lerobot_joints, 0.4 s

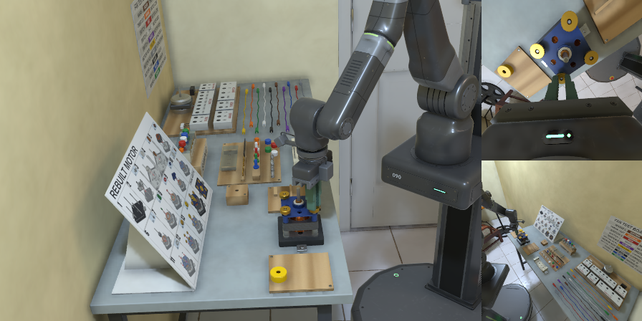R joints 3 39 95 0 46 77, 515 -86 109, 0 0 -100, -98 -18 0, 12. Torso joints 492. Base. Camera 1355 616 826, -58 -66 -47, -71 70 -9
{"j1.pos": 2.7, "j2.pos": 39.0, "j3.pos": 94.8, "j4.pos": 0.0, "j5.pos": 46.2, "j6.pos": 76.8, "grip.pos": 11, "t1.pos": 492.4, "forward.pos": 0.0, "left.pos": 0.0, "turn_left.pos": 0.0}

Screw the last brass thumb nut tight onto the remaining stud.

{"j1.pos": 2.6, "j2.pos": 40.0, "j3.pos": 95.0, "j4.pos": -0.1, "j5.pos": 45.0, "j6.pos": 84.9, "grip.pos": 11, "t1.pos": 491.9, "forward.pos": 0.1, "left.pos": 0.0, "turn_left.pos": 0.0}
